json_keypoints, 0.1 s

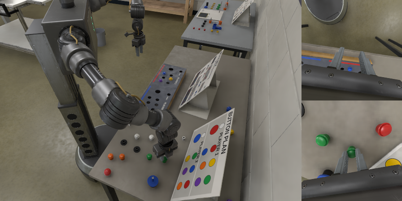R 402 -565 38, 0 0 -100, 96 28 0, 20. L 402 180 202, 1 0 -100, 61 79 1, 40. Base. Camera 251 -1011 907, 13 70 -70, 98 -20 -1
{"right": {"points": [402.6, -565.5, 157.9, 383.1, -571.0, 38.0, 421.8, -559.9, 37.9]}, "left": {"points": [400.9, 179.5, 322.2, 420.2, 203.6, 202.5, 383.5, 156.4, 202.0]}, "base": [0.0, 0.0, 0.000]}

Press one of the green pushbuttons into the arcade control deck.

{"right": {"points": [403.0, -565.5, 157.7, 393.2, -568.3, 37.7, 412.7, -562.6, 37.7]}, "left": {"points": [401.4, 179.5, 321.8, 420.1, 203.7, 202.0, 383.3, 156.6, 201.6]}}
